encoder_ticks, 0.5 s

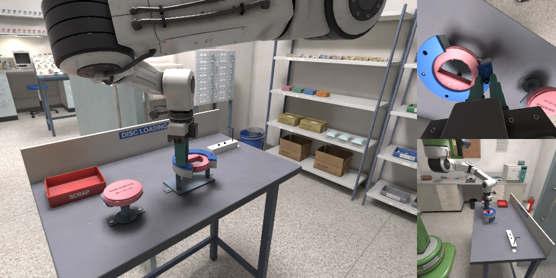R joints -70 83 113 116 -73 -73 92, 668 74 120, 0 0 -100, -61 79 0, 16. Torso joints 569. Base. Camera 123 438 441, 71 -61 -36, -64 -76 2
1256,2993,3329,3366,1214,1215,3095,16,569,0,0,2048

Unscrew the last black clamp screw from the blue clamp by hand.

1255,2996,3333,3368,1214,1223,3555,16,569,0,0,2048
